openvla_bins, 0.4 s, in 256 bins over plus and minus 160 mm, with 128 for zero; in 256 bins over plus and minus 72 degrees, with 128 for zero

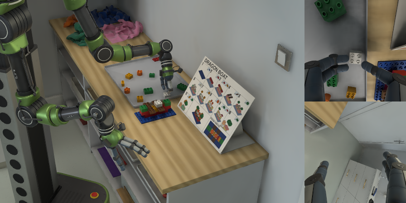R -72 219 1697, 68 72 11, 61 -47 -64, 126, tips 0 -75 146, 12 74 147, -12 74 147. L 79 -55 2412, 0 83 56, 27 54 -80, 26, tips 0 22 129, 12 -21 131, -12 -21 131. Base. Camera 2106, 0 -83 -56

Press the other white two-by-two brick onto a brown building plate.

128 128 128 128 128 128 255 128 128 128 128 128 128 128 128 128 129 132 131 128 128 128 53 128 128 128 128 128 128 128 128 128 128 128 128
